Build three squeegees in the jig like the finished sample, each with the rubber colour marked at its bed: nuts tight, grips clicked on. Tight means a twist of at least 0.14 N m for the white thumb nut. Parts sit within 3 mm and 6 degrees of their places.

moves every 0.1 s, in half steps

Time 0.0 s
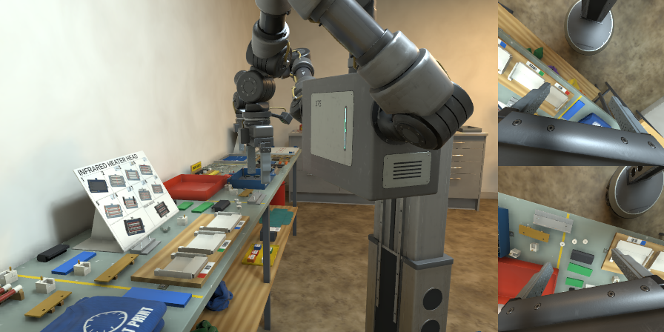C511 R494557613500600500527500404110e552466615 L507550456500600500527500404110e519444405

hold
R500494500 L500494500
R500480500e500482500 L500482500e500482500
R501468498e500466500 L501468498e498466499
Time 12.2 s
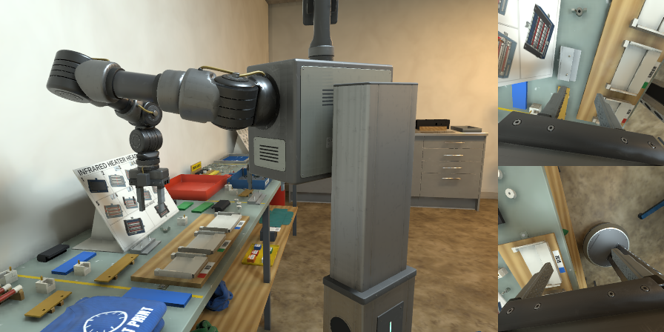C511 R518585560500600500597500477110e553481597 L426585506500600499597500477054e401487459

B500500417
B500500417
B500500421
B500500423
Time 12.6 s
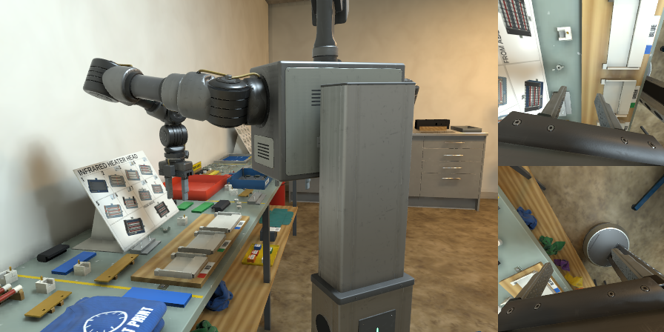C511 R542585566500600500589500454110e585481593 L440585536500600499589500454054e404487497

B500500425
B500500429
B500500432
B500500434
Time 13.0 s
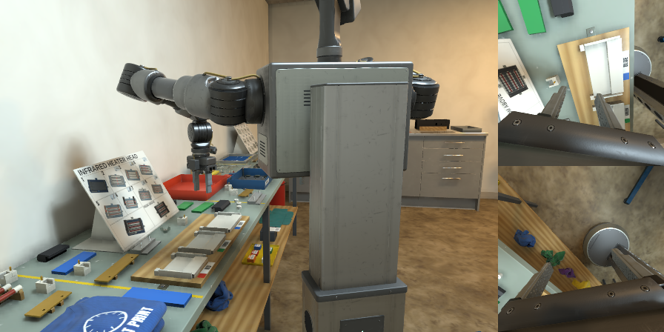C511 R565585567500600500576500435110e612481584 L458585560500600499577500436054e415487529

B500500439
B500500444
L498500499 B500500447
B500500452
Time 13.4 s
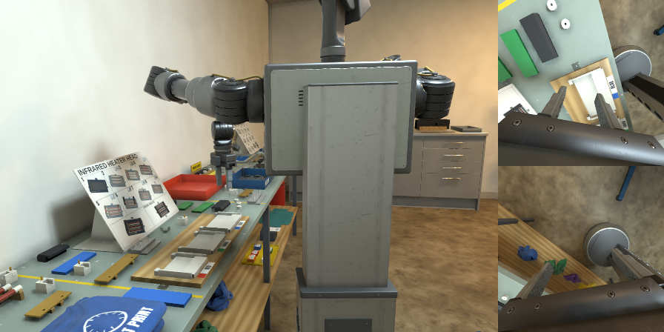C511 R582585564500600500564500423110e632481573 L477585576500600500564500423054e428487553

B500500457
B500500462
B500500467
L498500499 B500500472
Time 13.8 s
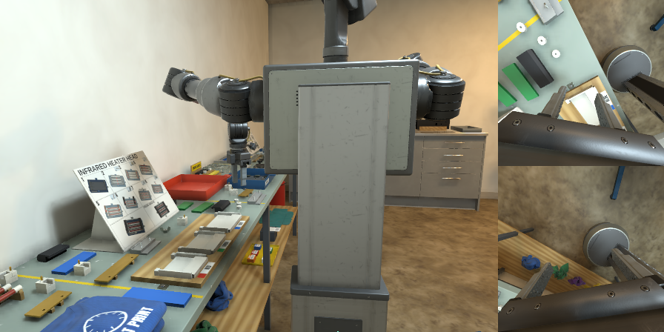C511 R594585560500600500554500416110e644481563 L490585584500600500555500416054e439487568

R497498501 B500500477
B500500483
R497500501 L497500496 B500500488
B500500493
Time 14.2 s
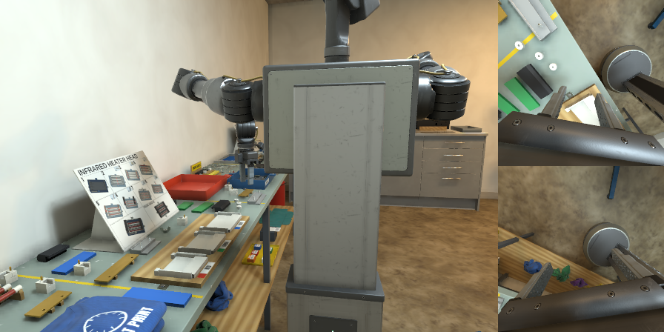C511 R599584558500600500549500413110e649481558 L497585588500600500550500413054e445487574

L498500499
hold
hold
hold
B501500500
